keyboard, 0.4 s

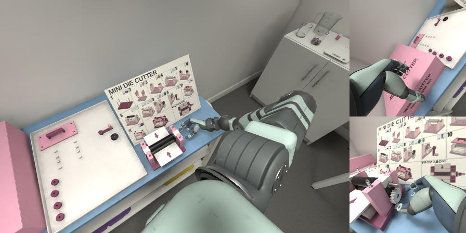R 46 694 370, -72 49 -49, -56 1 83, 25, tips 13 13 104, 12 65 105, 5 36 61, -9 34 54. L -528 494 -120, -1 100 4, 42 4 -91, 73, tips 13 3 105, 17 -82 106, 4 -82 105, -11 -82 102. Base. Head -45 56. Camera 741, 0 83 56, 100 0 0

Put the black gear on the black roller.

R> d19 r3 w12 x1
